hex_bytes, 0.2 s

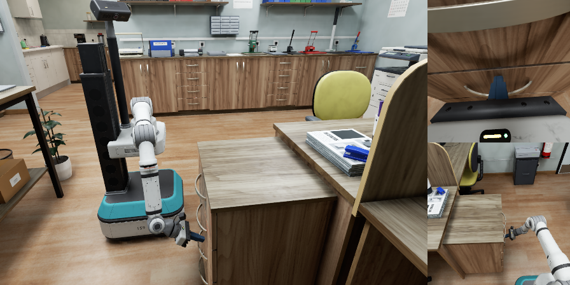R -61 853 825, 84 53 13, 15 1 -99, 0. Camera 955, 0 41 91, 100 1 0

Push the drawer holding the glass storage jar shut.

81180081C800800800FF0
